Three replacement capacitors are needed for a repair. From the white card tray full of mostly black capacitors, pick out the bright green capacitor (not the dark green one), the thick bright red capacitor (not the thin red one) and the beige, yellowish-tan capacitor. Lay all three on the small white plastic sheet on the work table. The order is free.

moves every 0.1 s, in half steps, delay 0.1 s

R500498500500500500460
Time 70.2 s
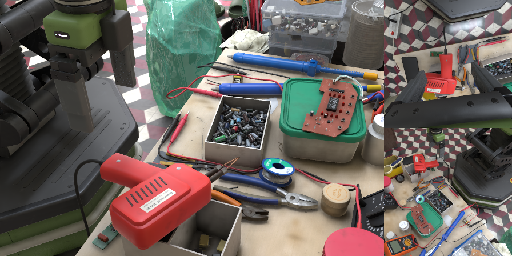C537 R474577361500600500537500593094e472460388

R503500503500500500460
R508502509500500500460
R520506517500498500500
R532510527501494499460
R546516538501488496460
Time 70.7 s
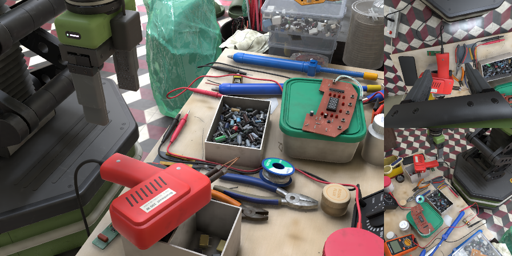C537 R478579365500600500535500594055e473462390

R558520547500482494465
R568522554501478493500
R572524558504474493500
R575530558504472493500
R572536556503472492500
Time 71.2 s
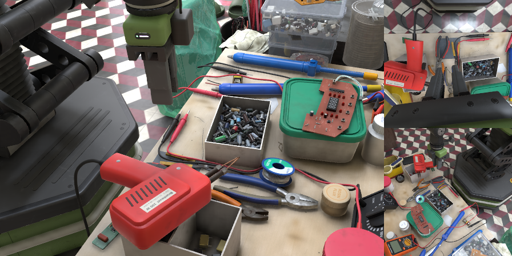C537 R495586379505600503515496599020e478469399

R565542551503472492500
R558548547503474492500
R546550538501478493500
R537548528500484494500
R527542521501490496500
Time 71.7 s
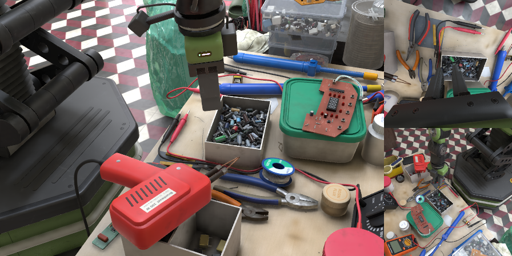C537 R510599390509599507494494600020e479484404

R520534517501494496500
R514524511
R511514509
R506506503500500500500
hold
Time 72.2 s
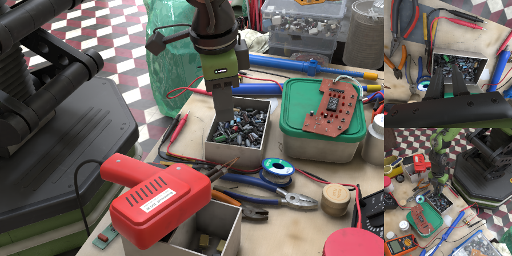C537 R514605393511599508491493599020e478492405

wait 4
R497496500
hold
hold
hold
R499502499
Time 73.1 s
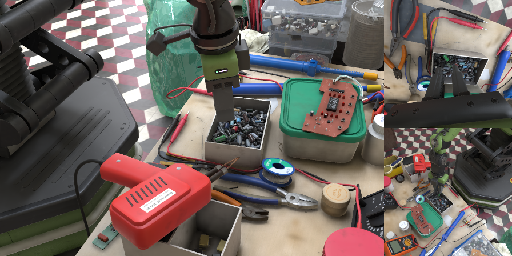C537 R513605393510599508491493599020e478492405

R499512499e500518503
R499520501e503528503
R499520501e501524501
hold
hold
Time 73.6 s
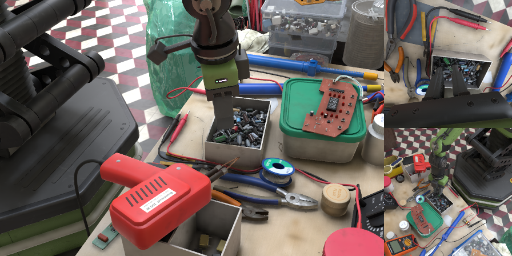C537 R513609393510599508491493599020e478496405

hold
hold
R499502501501500490500
R500506500503498480500
R499510499506498472500
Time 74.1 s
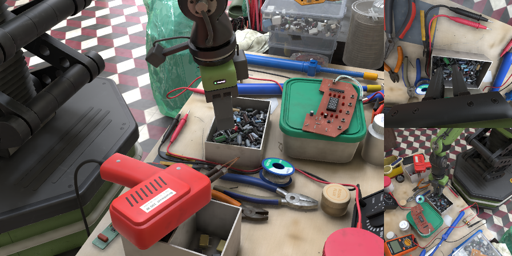C537 R513610393517598509490493599020e478496404

R500510500507500468500
R500510503507500465500
R501508501506500466500
R503512500503500475500
R503518500503500486500
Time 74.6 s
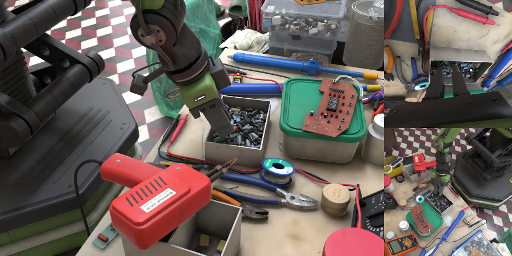C537 R514613393543589514487491599020e474500398

R504520501
R504518501
R501512501
R500506500
R500502500
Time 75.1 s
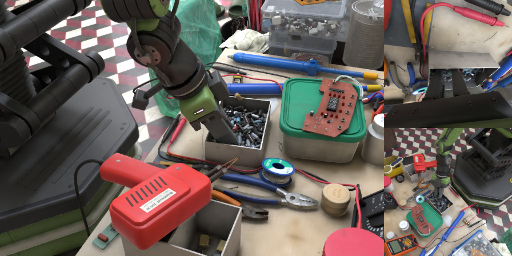C537 R515617394545588515487490599020e472506398

hold
hold
R500498500500500500487
hold
hold
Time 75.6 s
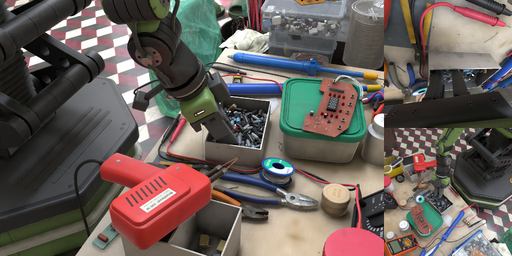C537 R515618394545588515487490599020e471506398

hold
hold
R497496500500500500497
hold
R500498500
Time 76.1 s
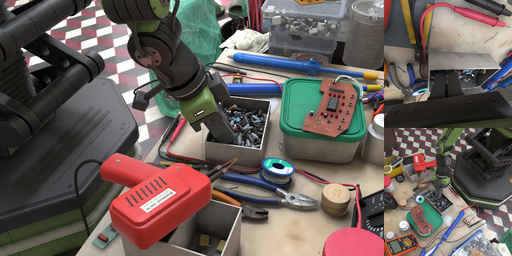C537 R515618394545588515487490599008e472506398

R500498500
R500492500
R500486500
R499478501
R497472500
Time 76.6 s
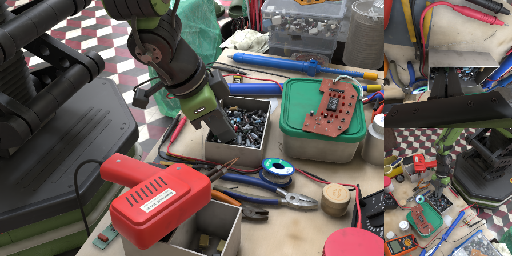C537 R515616394545588515487490599008e473504398

R500466500
R500468500
R500474500
R499482499
hold
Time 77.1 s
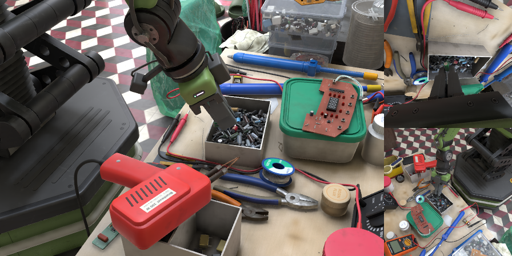C537 R515609394545588515487490599008e475497398

hold
hold
hold
R504498507
R510496516499502499500
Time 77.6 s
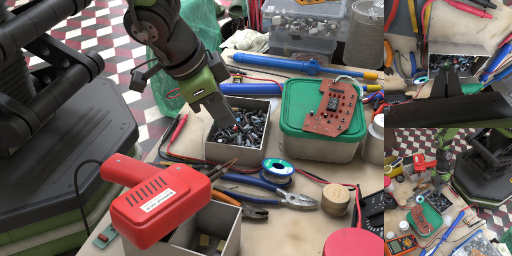C537 R515609394545588515487490599008e475497398

R518496530499506496500
R527496544499512496500
R536498557497522494500
R544496567496530490500
R545496571496534487500
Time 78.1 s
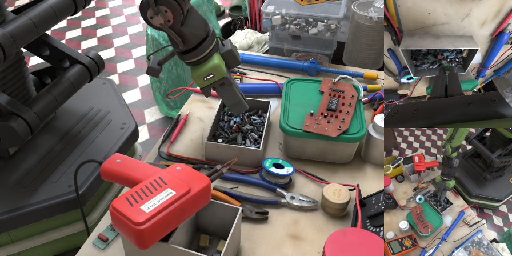C537 R523609406551586506501493600008e479495409

R546494572496534487500
R542494568496530490500
R539496562497526492500
R537506551499516496500
R535516541499508499500
